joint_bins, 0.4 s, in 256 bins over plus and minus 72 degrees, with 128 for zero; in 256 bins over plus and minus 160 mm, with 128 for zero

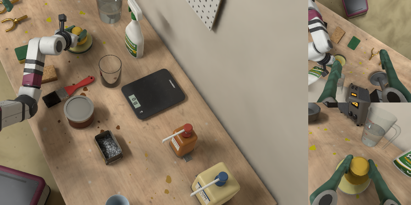R joints 33 8 83 -5 -58 -163, 659 -280 86, 84 -10 -53, -11 -99 0, 36. L joints 110 1 9 -156 111 -154, 524 -50 306, 0 0 -100, 0 100 0, 100. Torso joints 780. Camera -233 -761 1293, 48 7 -87, 26 -96 7

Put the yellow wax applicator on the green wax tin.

126 127 125 127 132 128 69 127 128 130 128 129 128 255 128
